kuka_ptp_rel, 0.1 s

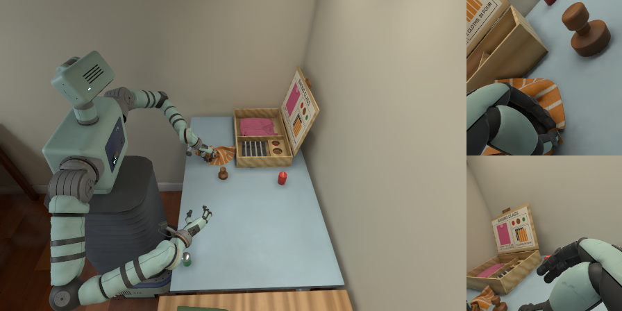R joints 3 57 -6 116 131 -42 16, 410 -203 206, -9 94 -34, 97 15 17, 39, tips 13 13 105, 18 65 106, 3 65 106. L joints 27 60 -52 121 40 -84 102, 419 251 11, 0 0 -100, -99 -16 0, 3, tips 14 -34 101, 17 -48 103, 4 -51 103. Torso joints 258. Base. Camera 512 -771 1042, 3 72 -70, 100 -2 2

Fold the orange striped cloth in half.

R: GRIP(39.0)
L: GRIP(11.9)
L: SET_thumb({thumb_x 0.3, thumb_y 3.3, thumb_z 1.5})
L: SET_index({index_x -0.1, index_y -1.5, index_z 1.3})
L: SET_middle({middle_x 0.0, middle_y -1.3, middle_z 0.1})
